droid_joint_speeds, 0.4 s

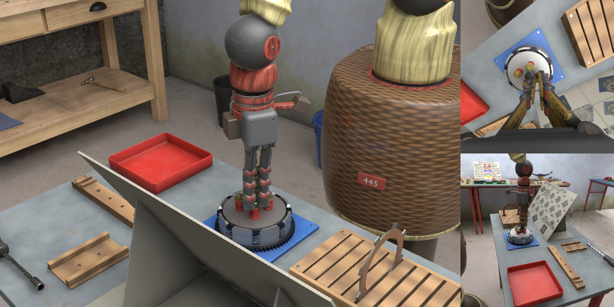R joints 12 13 34 104 -2 29 29, 494 -101 93, -2 -1 -100, 63 78 -2, 6. Torso joints 265. Camera 1154 331 620, -71 -51 -49, -57 82 -3

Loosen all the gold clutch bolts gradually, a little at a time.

[0.01, -0.01, -0.01, 0.00, 0.04, 0.02, -0.19, 1.00, 0.000]
